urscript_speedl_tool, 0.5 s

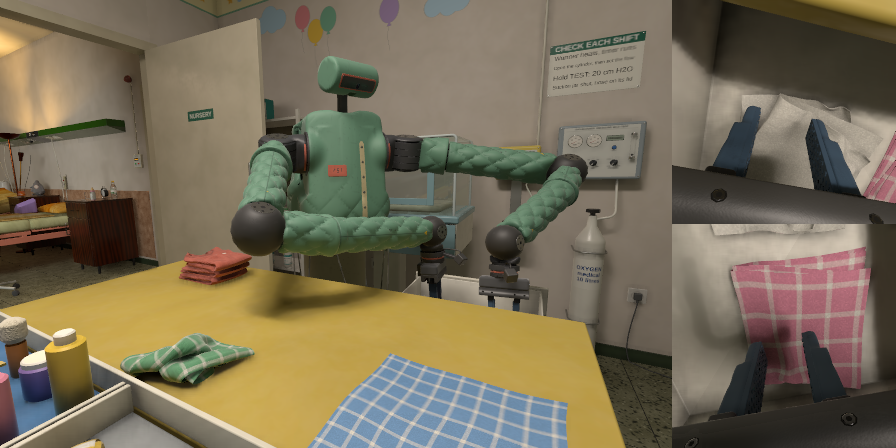R 286 386 950, 8 100 -5, -50 0 -86, 31. L 410 393 798, -6 98 -21, -87 5 50, 40. Base. Camera 1143, 0 16 99, 100 2 0

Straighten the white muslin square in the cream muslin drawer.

speedl(in_tool([0.000, 0.000, 0.000, 0.00, 0.00, 0.00]), a=5) # right
rq_move(183) # right
speedl(in_tool([-0.007, -0.009, 0.039, -0.03, -0.05, -0.02]), a=5) # left
rq_move(190) # left
set_base([0.000, 0.000, 0.000])
